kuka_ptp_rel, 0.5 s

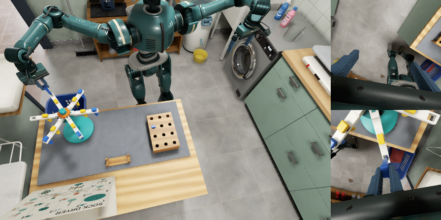R joints 71 133 -70 95 -76 94 -47, 102 -655 304, 1 0 -100, 21 -98 0, 15. L joints 139 53 -110 92 120 -109 39, 414 302 463, 0 0 -100, 0 -100 0, 110. Torso joints 480. Base. Camera 847 -429 1070, -39 29 -87, 49 87 7

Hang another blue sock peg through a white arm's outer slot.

R: PTP_REL {A1 0.48, A2 -0.13, A3 -1.86, A4 0.45, A5 -0.52, A6 -1.57, A7 -0.35}
R: GRIP(0.0)
